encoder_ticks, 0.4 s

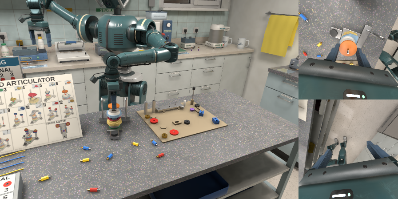R joints -23 123 37 114 -58 87 -140, 375 -300 341, 0 0 -100, 0 -100 0, 110. L joints 80 47 -84 88 -97 89 -12, 514 260 142, 0 0 -100, -80 -60 0, 52. Torso joints 501. Base. Camera 1288 764 600, -83 -35 -43, -40 92 3
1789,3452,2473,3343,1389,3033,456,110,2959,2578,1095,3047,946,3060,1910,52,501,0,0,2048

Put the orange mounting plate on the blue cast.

1789,3452,2473,3343,1389,3033,456,110,2954,2573,1091,3039,940,3057,1908,42,501,0,0,2048
